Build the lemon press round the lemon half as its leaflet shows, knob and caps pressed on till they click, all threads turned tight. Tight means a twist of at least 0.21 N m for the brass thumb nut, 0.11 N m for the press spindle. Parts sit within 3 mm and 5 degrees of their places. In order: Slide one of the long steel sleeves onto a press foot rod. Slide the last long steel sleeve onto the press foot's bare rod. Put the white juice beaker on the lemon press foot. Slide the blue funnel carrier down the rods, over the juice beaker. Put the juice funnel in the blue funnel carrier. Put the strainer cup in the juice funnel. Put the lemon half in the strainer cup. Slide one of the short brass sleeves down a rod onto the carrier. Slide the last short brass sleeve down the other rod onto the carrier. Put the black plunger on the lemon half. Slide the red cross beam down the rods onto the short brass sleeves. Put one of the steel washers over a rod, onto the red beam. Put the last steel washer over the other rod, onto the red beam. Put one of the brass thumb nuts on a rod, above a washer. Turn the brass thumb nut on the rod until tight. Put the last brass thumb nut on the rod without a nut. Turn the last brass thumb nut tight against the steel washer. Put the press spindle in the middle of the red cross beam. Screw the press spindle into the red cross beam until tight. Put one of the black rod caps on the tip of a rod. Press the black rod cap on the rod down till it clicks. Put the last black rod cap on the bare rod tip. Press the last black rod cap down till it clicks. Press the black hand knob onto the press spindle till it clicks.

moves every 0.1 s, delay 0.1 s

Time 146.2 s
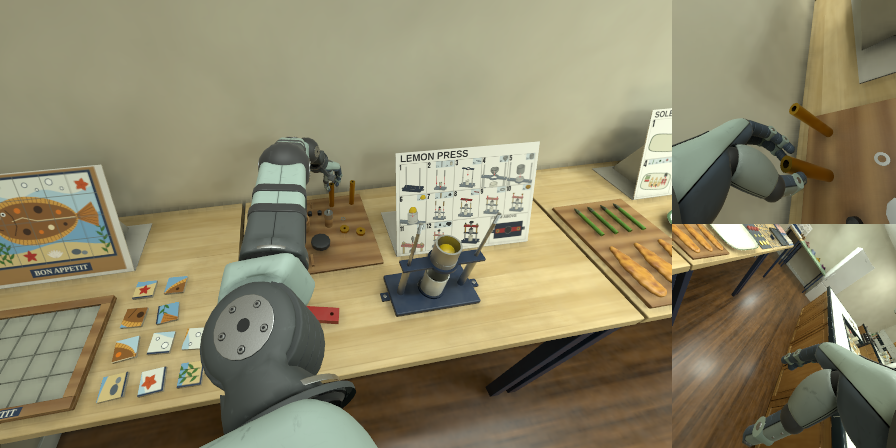C547 R612594222500600500600500500081t513492603i520586605m505588606r491534555e556510171 L497652438500600500442500418023t513478604i520442605m505442605r492466555e477576354 E565546

Lt500498500i500502500m500503500
Lt500499501i500504501m500504501
Li500506500
Lt500497500i500506500m500505500
Lt500495500i500507500m500506500
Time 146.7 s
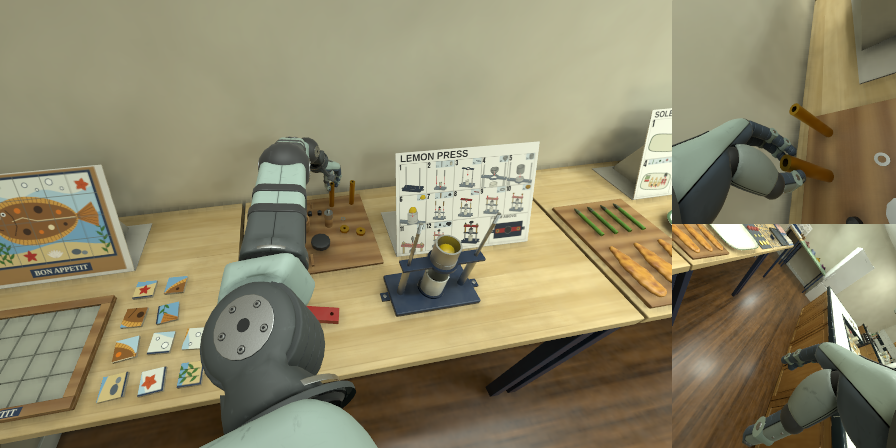C547 R612594222500600500600500500081t513492603i520586605m505588606r491534555e556510171 L497652438500600500442500418015t513475605i520447606m505447606r492466555e477576354 E565546

Lt499500500i500506500m500506500
Lt500498499i500502499m500501499
L499499498500500501500t501492498i499502498m500502498r500500499
Lt501488497i499502498m500502498r500500497
hold
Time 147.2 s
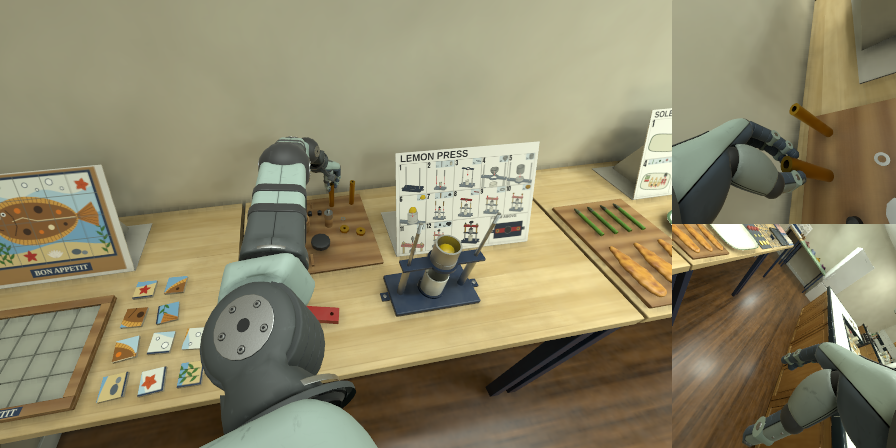C547 R612594222500600500600500500081t513492603i520586605m505588606r491534555e556510171 L497652438499600500442499418012t513474605i520450605m505450605r492466555e477576354 E565546

L500498497i499505498m500504498
Lr500500498
Lr500500498
Li499505499r500500498
hold
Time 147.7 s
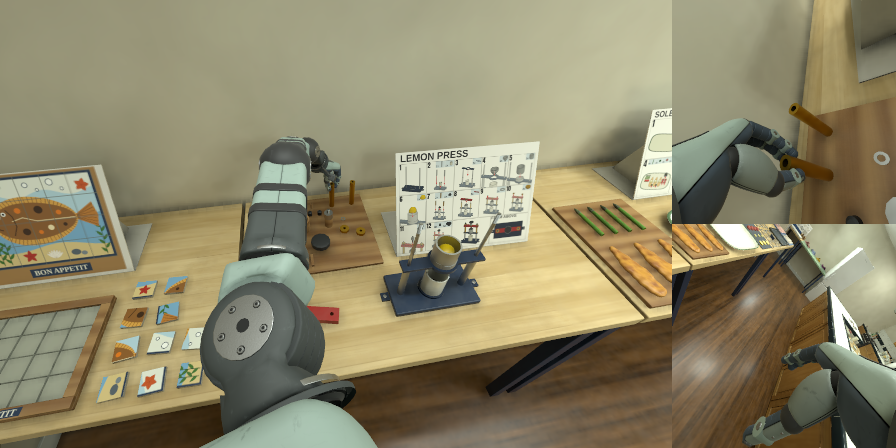C547 R612594222500600500600500500081t513492603i520586605m505588606r491534555e556510171 L497652438499600500442499418011t513474605i520450605m506450605r492466551e477576354 E565546

Lr500500498
hold
hold
Lr500499498
L500498497
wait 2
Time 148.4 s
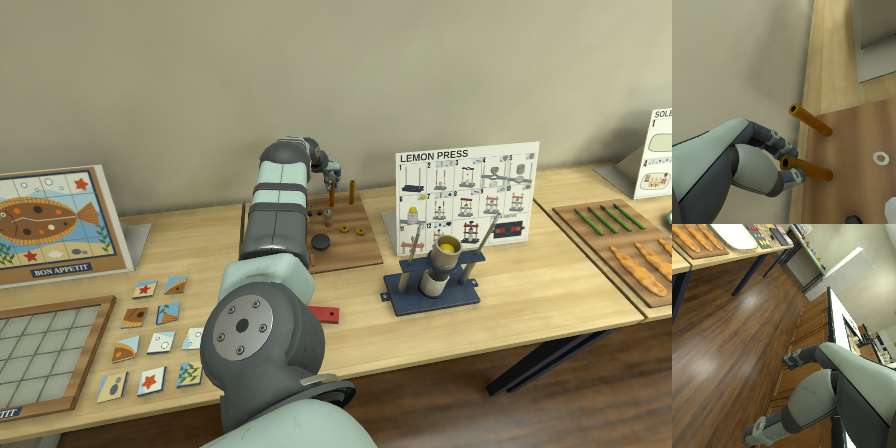C547 R612594222500600500600500500081t513492603i520586605m505588606r491534555e556510171 L497652437499600500442499418011t513474605i520450606m506450605r492465548e477575354 E565546

L499491498r500499499
L500482498
L501474495
L501468490500502500500
L502463480500506500500
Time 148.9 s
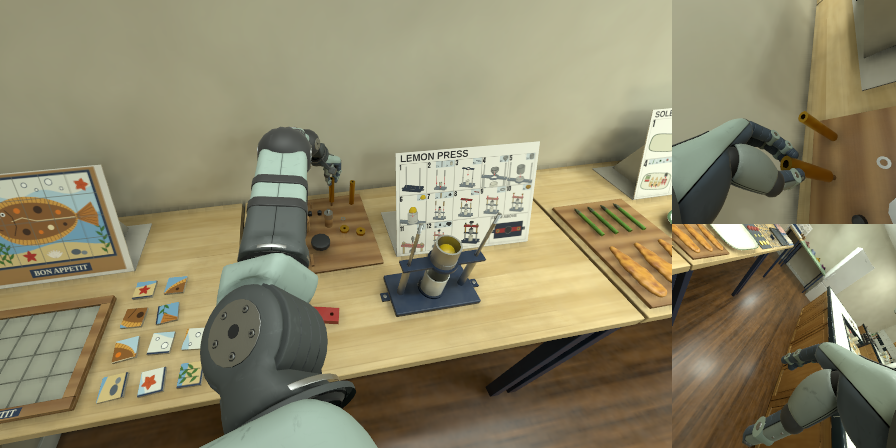C547 R612594222500600500600500500081t513492603i520586605m505588606r491534555e556510171 L497640435500600500440500420011t513474605i520451605m506449605r492464547e478565353 E565546

L503462470500509500500
L503460465500511500500
L503460463499512500500
L505461462499512500500
L508462462499512500500
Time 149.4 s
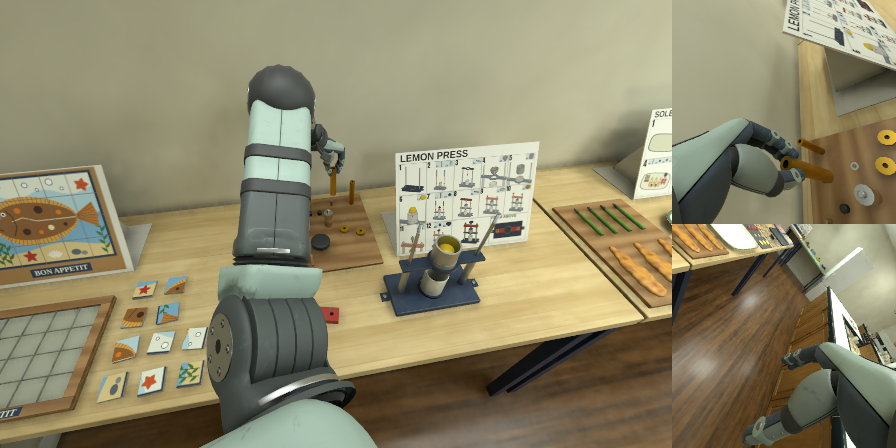C547 R612594222500600500600500500081t513492603i520586605m505588606r491534555e556510171 L499619416500600500425500434011t513474605i520451605m506449605r492464547e482539344 E565546

L513463462499513500500
L516464462499514500500
L519466463500514500500
L522467463500515500500
L526469464499515500500
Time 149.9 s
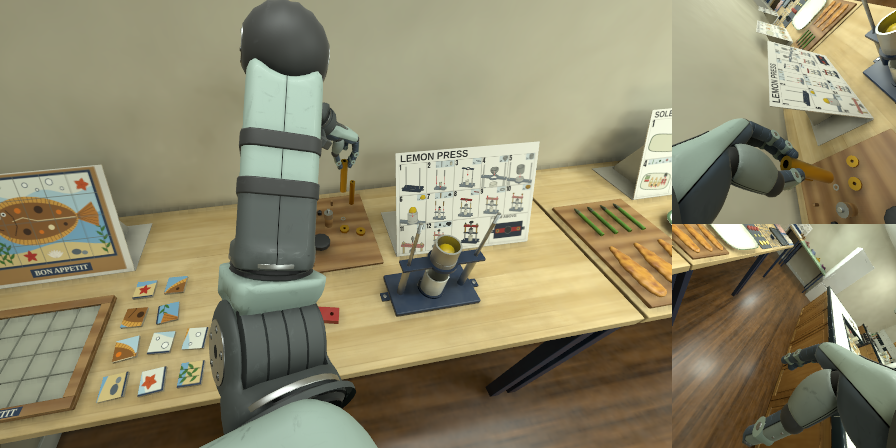C547 R612594222500600500600500500081t513492603i520586605m505588606r491534555e556510172 L509600396500600501410500456011t513474605i520451605m506449605r492464547e487523331 E565546

L527470465499515500500
L528471465499515500500
L528471464499515500500e520489479
L528471464500515500500e521491480
L529471465500515500500
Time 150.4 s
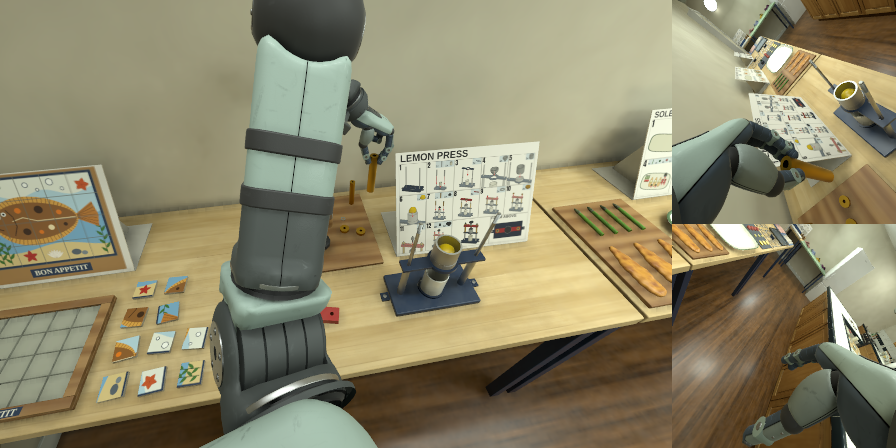C547 R611594222500600500600500500081t513492603i520586605m505588606r491534555e556510172 L525585377500600501401500483011t513474605i520451605m506449605r492464547e495514318 E565546

L529471465499515500500
L527472464499514500500
L526477463500513500500e501491479
L526484461500512500500e504492479
L520500464500508499500t501491497i500503499r500499500
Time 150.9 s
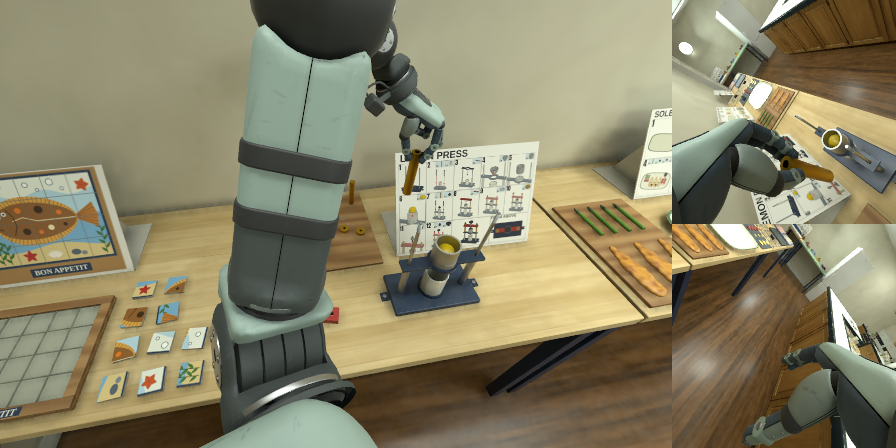C547 R611593222501600500600499500081t513492603i520586605m505588606r491534555e556510172 L539574360499600500400499506011t513474605i520451605m506449605r492464547e498509306 E565546

L513516469
L507519481
L502515492
L499508499
hold
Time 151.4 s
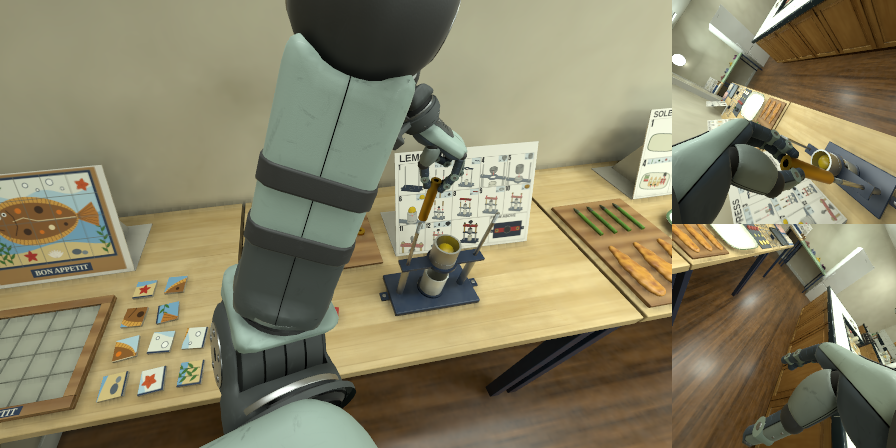C547 R611594222500600500600500500081t513492603i520586605m505588606r491534555e555510172 L543582351500600500400500509011t513473604i521451605m506449605r492463547e504509300 E565546

L498499499
hold
hold
L497501499501500499500
L495503499502500497500
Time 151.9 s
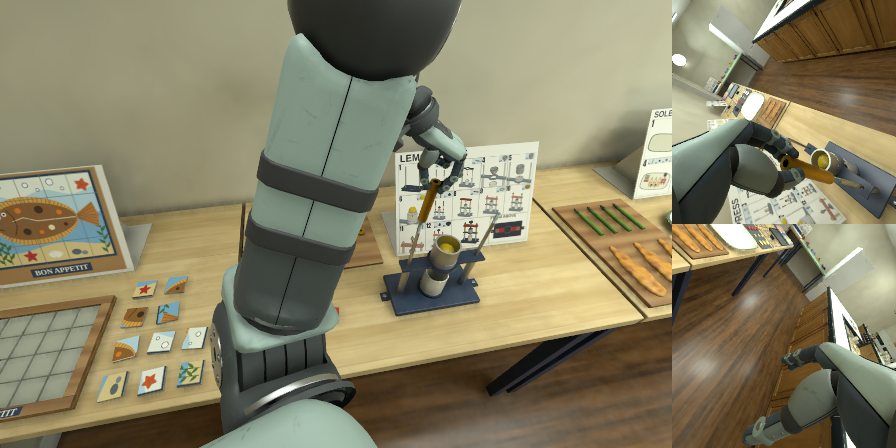C547 R611594222500600500600500500081t513492603i520586605m505588606r491534555e555510172 L542582351501600501400501509011t513473604i521451605m506449605r492463547e504509300 E565546

L495504499
L497504499
L499506499
L500507498
L500505498
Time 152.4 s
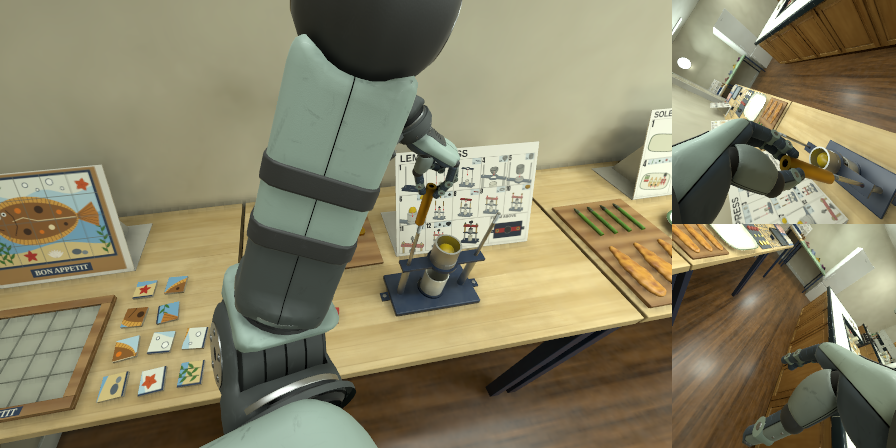C547 R611594222500600500600500500081t513492603i520586605m505588606r491534555e556510172 L542585351503600502400503509010t513473604i521451605m506449605r492463547e504509301 E565546

hold
hold
hold
L499498500
L499493500
L499490499
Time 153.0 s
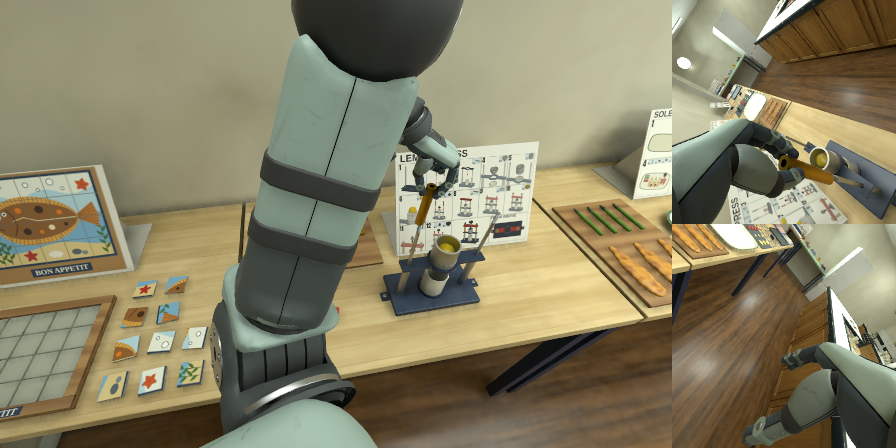C547 R611594222500600500600500500081t513492603i520586605m505588606r491534555e556510172 L542584351503600502400502509010t513473604i521451605m506449605r492463547e504509300 E565546

L499489498
L498494498
L499500499
hold
hold
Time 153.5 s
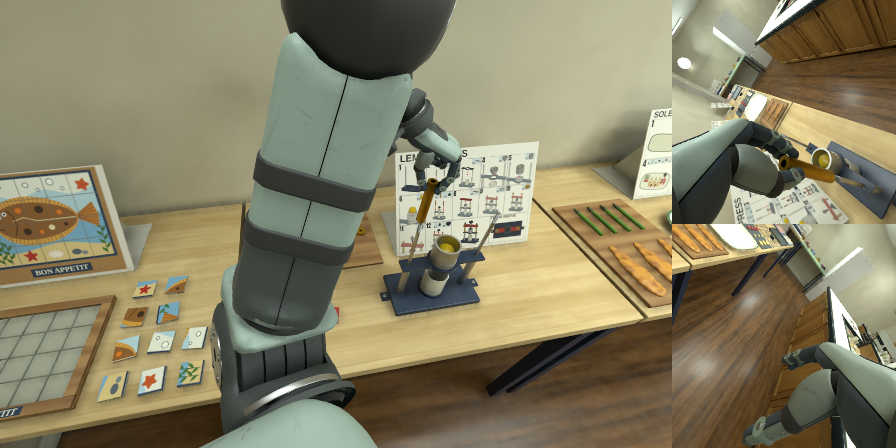C547 R611594222500600500600500500081t513492603i520586605m505588606r491534555e556510172 L542582351503600502400502509010t513473604i521451605m506449605r492463547e503509300 E565546

L499499499
hold
hold
hold
L499499499
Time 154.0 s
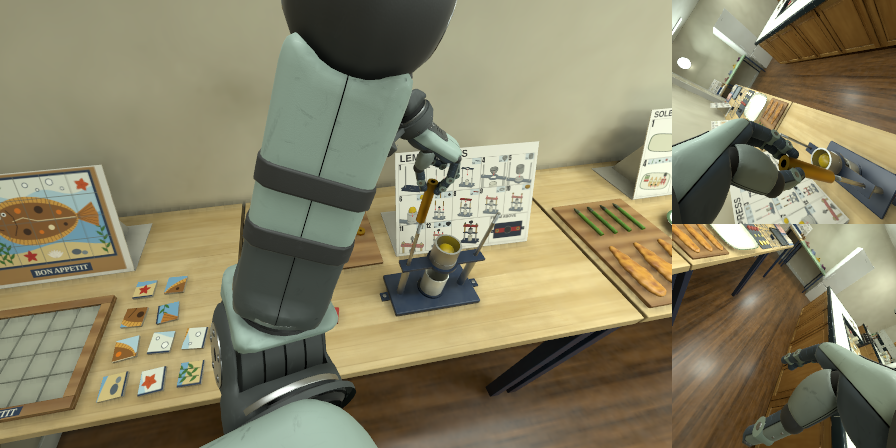C547 R611594222500600500600500500081t513492603i520586605m505588606r491534555e555510172 L542582351503600502400502509010t513473604i521451605m506449605r492463547e503509300 E565546

L498500500
hold
hold
hold
L500500498501500498500
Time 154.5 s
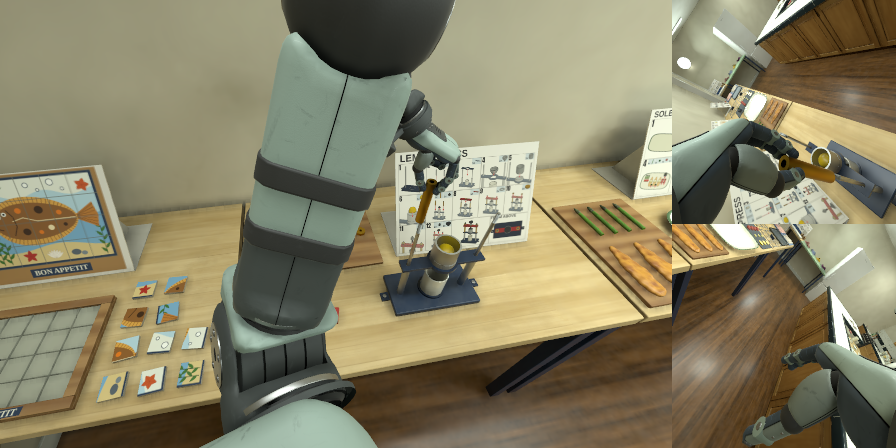C547 R611594222500600500600500500081t513492603i520586605m505588606r491534555e555510172 L541583351503600502400502509010t513473604i521451605m506449605r492463547e503509300 E565546

L501502497501500497500
L500503497
L500504498
L500506499
L499507499
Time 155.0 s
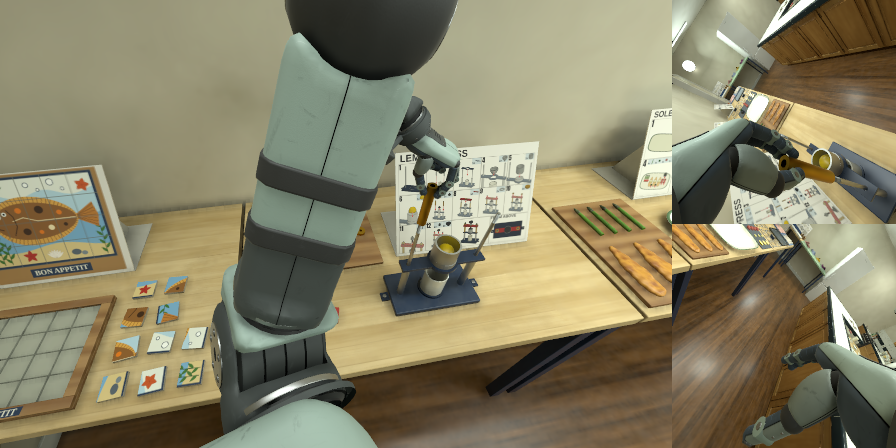C547 R611594222500600500600500500081t513492603i520586605m505588606r491534555e555510172 L542585351505600503401505509010t513473604i521451605m506449605r492463547e504509301 E565546

L499504499
L499501499
hold
hold
L499516499
L499533499
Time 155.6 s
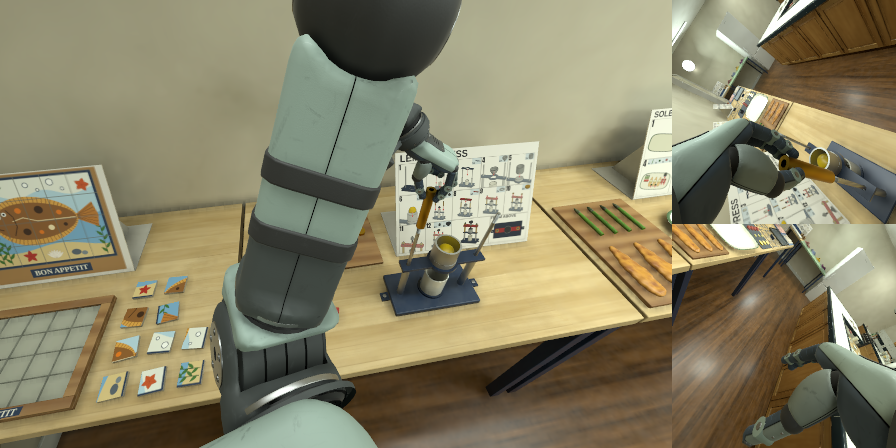C547 R611594222500600500600500500081t513492603i520586605m505588606r491534555e556510172 L542590351505600503400505509010t513473604i521451605m506449605r492463547e506510303 E565546

L499539499
L499538500e517515519
L499538499
L499537498
L499530498
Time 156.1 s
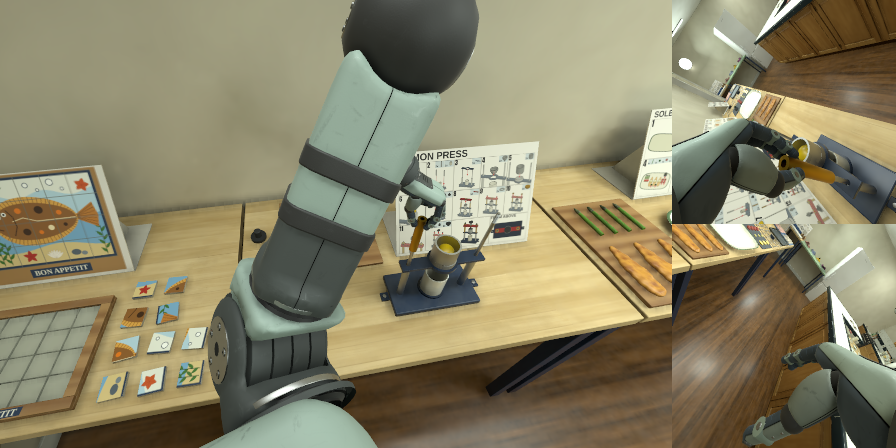C547 R611594222500600500600500500081t513492603i520586605m505588606r491534555e555510172 L542610351505600502401505509010t513473604i521451605m506449605r492463547e513519313 E565546

L499523498
L499515499
L499509499t500494498i499502499
L500504499t500498500i500501500m500501500
L499501498t500501500i500499500m500499500
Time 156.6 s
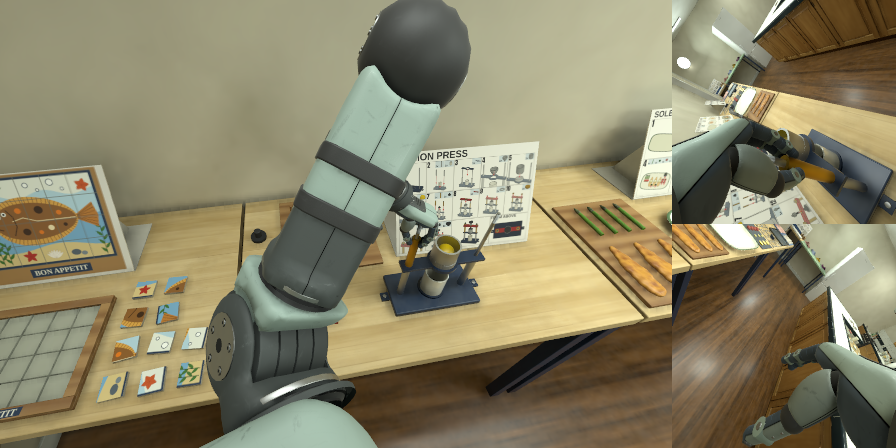C547 R611594222500600500600500500081t513492603i520586605m505588606r491534555e555510172 L542620351505600502401505509011t513473604i520451605m506449605r492463547e515523318 E565546

hold
Lt500501500i500499500m500499500
Li500498500m500499500
Lt500503500i500497500m500497500
Lt500507500i500491500m500492500r500501502
Lt500508500i500490500m500492500r500502505
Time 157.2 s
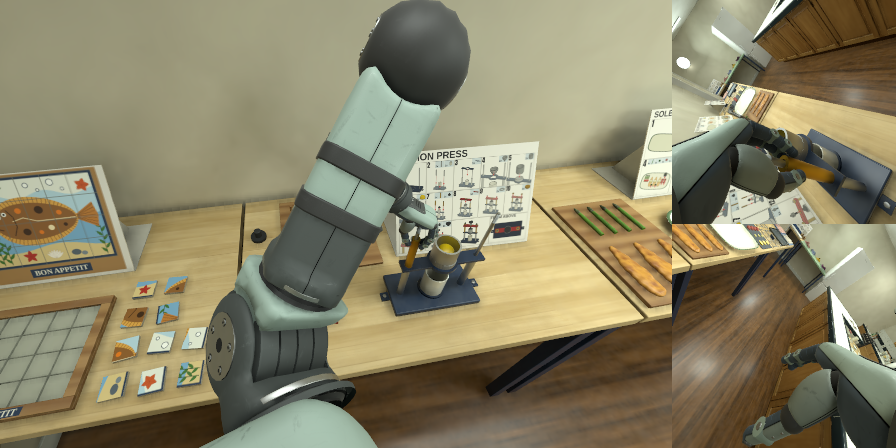C547 R611594222500600500600500500081t513492603i520586605m505588606r491534555e555510172 L542620351505600502401505509019t513477604i521447605m506445605r492464547e515523319 E565546

Lr500502505
Lt500502500i499496500r500502506
hold
L500495499r500500503
L500487499
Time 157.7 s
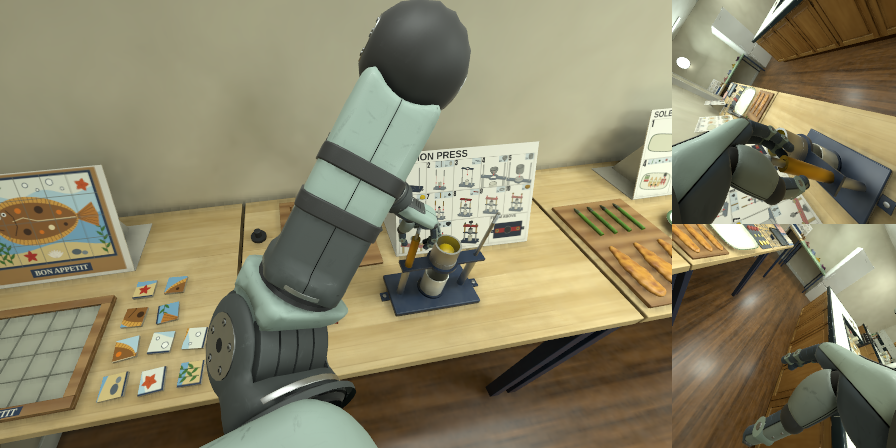C547 R611594222500600500600500500081t513492603i520586605m505588606r491534555e555510172 L542619351505600502401505509031t513482604i520439605m506439606r492466555e515523318 E565546

L499476499r500500501
L499465499
L499459501500498500500
L499457506500496500500t499501500
L497461516500491500500t499502500i500499500m499499500
